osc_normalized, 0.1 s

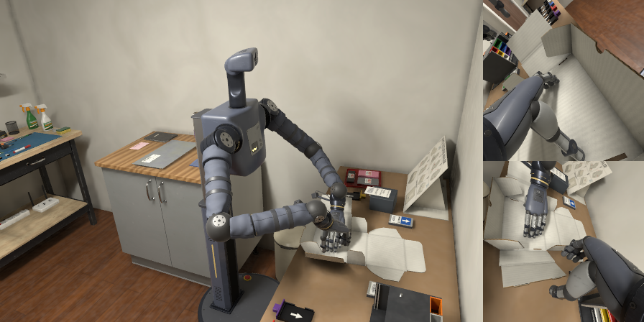R 501 -210 957, 0 0 -100, 47 88 0, 65, tips 15 8 124, 21 87 125, 4 88 125, -12 88 122, -27 81 111. L 449 14 803, 1 -1 -100, -11 99 -1, 96, tips 16 30 113, 21 -120 115, 4 -123 113, -12 -123 111, -29 -118 91. Base. Camera 730 -1289 1789, -43 81 -41, 89 44 -7

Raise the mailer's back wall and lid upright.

[0.067, 0.110, -0.027, -0.008, -0.019, 0.058, 0.14, 0.000, 0.018, 0.000, 0.000, -0.019, 0.000, 0.000, -0.024, 0.000, -0.003, -0.026, 0.000, -0.002, -0.024, 0.000, 0.000, 0.000, 0.000, 0.000, 0.000, 0.000, -1.00, 0.000, 0.000, 0.000, 0.000, 0.000, 0.000, 0.000, 0.000, 0.000, 0.000, 0.000, 0.000, 0.000, 0.000, 0.000, 0.000, 0.000, 0.000]
